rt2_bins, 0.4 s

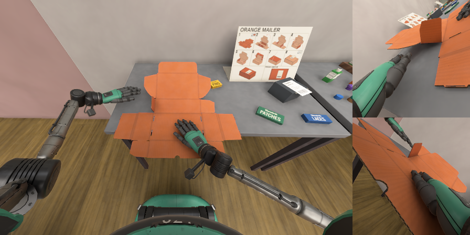R 407 -47 729, 37 18 -91, 80 45 41, 29, tips 55 104 74, 27 143 97, 5 153 103, -17 144 98, -40 123 86. L 616 274 769, 24 -36 -90, -49 75 -43, 29, tips 56 -104 74, 27 -143 97, 5 -153 102, -18 -145 97, -40 -123 85. Base. Head 0 43. Camera 147 0 1255, 61 0 -79, 0 -100 0

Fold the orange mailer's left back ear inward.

0 128 128 128 128 128 128 218 128 128 128 127 126 129 127 129 127 128 128 128 128 128 128 136 118 105 128 127 128 176 128 128 128 128 128 128 128 128 128 128 128 128 128 128 128 128 128 128 128 128
